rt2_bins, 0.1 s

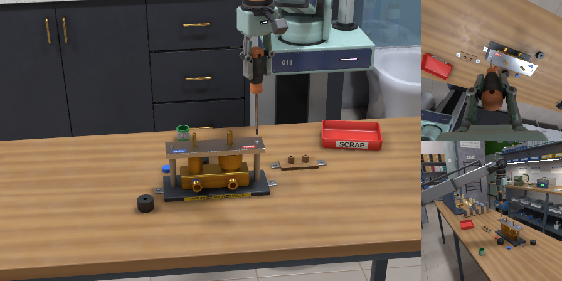R 830 -267 287, 0 0 -100, 37 -93 0, 30. Base. Camera 2130 -461 798, -89 6 -46, 8 100 -2

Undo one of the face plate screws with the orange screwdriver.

0 128 128 127 128 128 128 199 128 128 128
